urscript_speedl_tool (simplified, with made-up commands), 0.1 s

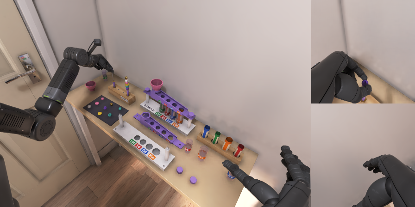R 212 323 184, -4 29 96, 96 -24 11, 96, tips 15 -12 123, 21 106 124, 4 106 125, -13 107 122, -28 104 102. L -225 499 797, 59 79 18, 29 0 -96, 3, tips 16 -33 124, 16 -58 126, 6 -44 69, -10 -41 61, -21 -40 55. Base. Camera 659, 1 68 73, 100 -2 0

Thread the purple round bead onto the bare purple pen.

right: speedl(in_tool([0.000, 0.000, 0.000, 0.00, 0.00, 0.00]), a=5)
right: rq_move(0)
right: set_thumb([0.000, 0.000, 0.000])
right: set_index([0.000, 0.000, 0.000])
right: set_middle([0.000, 0.000, 0.000])
right: set_ring([0.000, 0.000, 0.000])
right: set_little([0.000, 0.000, 0.000])
left: speedl(in_tool([-0.049, 0.003, 0.052, 0.00, 0.00, 0.00]), a=5)
left: rq_move(255)
left: set_thumb([0.000, 0.000, 0.000])
left: set_index([0.000, 0.000, 0.000])
left: set_middle([0.000, 0.000, 0.000])
left: set_ring([0.000, 0.000, 0.000])
left: set_little([0.000, 0.000, 0.000])
set_base([0.000, 0.000, 0.00])
